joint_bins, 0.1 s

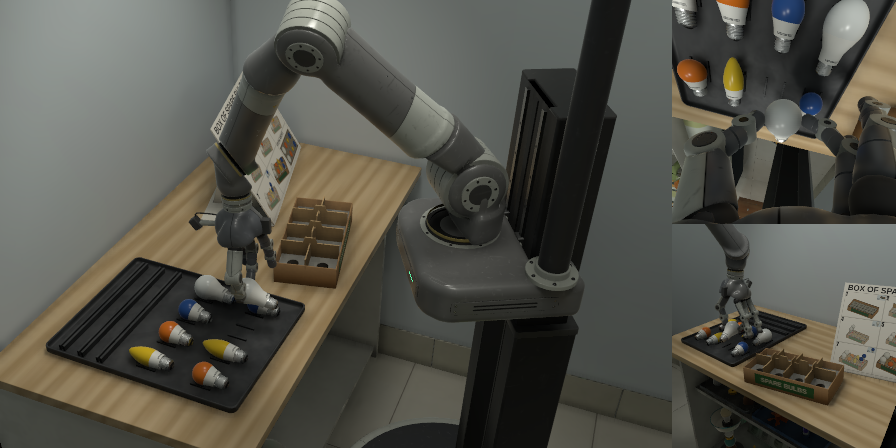R joints -7 41 -35 121 35 47 32, 459 -139 115, -5 14 -99, -31 -94 -12, 47, tips 0 -37 176, 30 102 173, 0 33 178, -30 99 175. Torso joints 809. Base. Camera 455 1196 1160, -11 -82 -56, -99 12 3

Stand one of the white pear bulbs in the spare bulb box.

147 116 137 137 137 121 95 54 128 128 128 128 128 128 128 128 128 128 128 128 128 128 128 128
